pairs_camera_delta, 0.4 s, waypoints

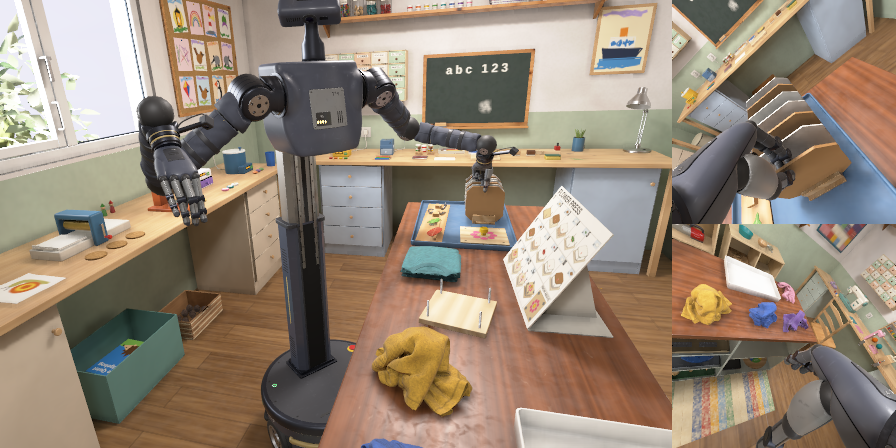R -302 -27 883, 5 94 34, 56 25 -79, 96, tips 15 -12 123, 21 106 124, 4 106 125, -13 107 122, -28 104 102. L 612 -146 1729, 4 94 33, -26 33 -91, 0, tips 15 -39 124, 24 -54 125, 6 -54 125, -10 -40 64, -21 -39 58. Base. Camera 629, -5 -94 -34

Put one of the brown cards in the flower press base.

R: position x=-1 y=+1 z=+0 | L: position x=-1 y=-30 z=-11 rotation rx=+0.4 ry=+0.0 rz=+0.2 grip=+1 thumb thumb_x=+2 thumb_y=-16 thumb_z=-6 index index_x=-2 index_y=+8 index_z=-3 middle middle_x=+0 middle_y=+6 middle_z=-3 ring ring_x=+0 ring_y=+0 ring_z=-4 little little_x=+1 little_y=-1 little_z=-3 | base forward=+0 left=+0 turn_left=+0.0
